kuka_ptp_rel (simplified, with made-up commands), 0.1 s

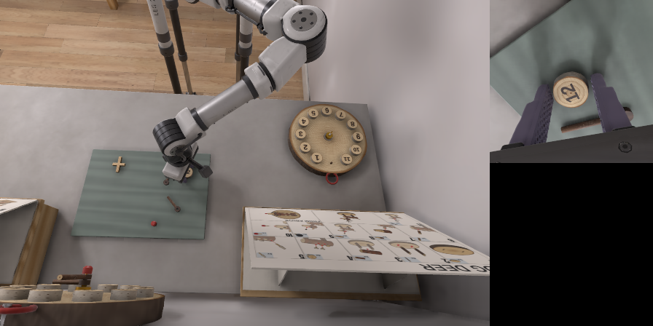R joints -48 99 106 114 87 72 -131, 683 -50 804, -1 0 -100, 92 -39 -1, 40. Torso joints 611. Base. Camera 970 70 1558, -38 7 -92, 5 100 5

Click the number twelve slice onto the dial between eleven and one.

GRIP(21.8)
